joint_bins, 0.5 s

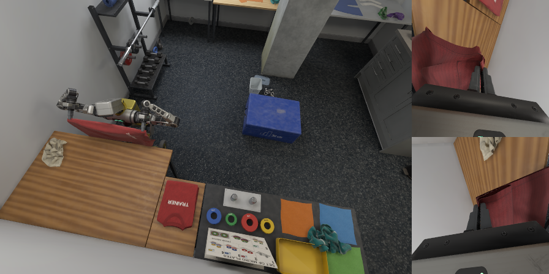R joints 154 81 -67 133 -66 112 -33, 240 -303 1138, 81 0 -58, -58 0 -81, 3. L joints 154 83 -67 132 -67 112 -37, 243 315 1137, 81 -1 -58, 58 0 81, 4. Torso joints 246. Base. Camera 892 904 2361, -48 -6 -87, -17 99 2

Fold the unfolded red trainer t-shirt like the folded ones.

127 128 128 128 127 128 128 6 127 128 128 128 127 128 128 15 128 138 128 128
